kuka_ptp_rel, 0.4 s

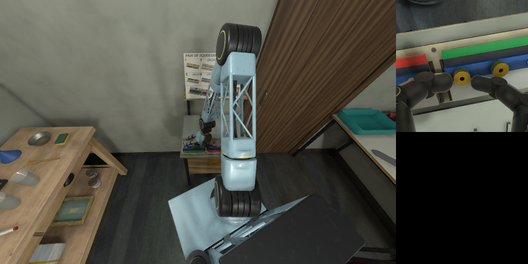R joints 26 42 11 133 -16 4 -56, 512 -101 49, 6 9 -99, 58 81 11, 24, tips 0 -25 158, 30 124 157, 0 23 160, -30 125 157. Torso joints 611. Camera 8 169 936, 57 -27 -78, -43 -90 0

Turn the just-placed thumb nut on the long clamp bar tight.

PTP_REL {A1 5.12, A2 1.46, A3 6.16, A4 -2.36, A5 -14.64, A6 7.25, A7 -21.84}
GRIP(20.6)
SET_thumb({thumb_x 0.0, thumb_y 2.7, thumb_z -0.1})
SET_middle({middle_x 0.0, middle_y -2.8, middle_z -0.8})
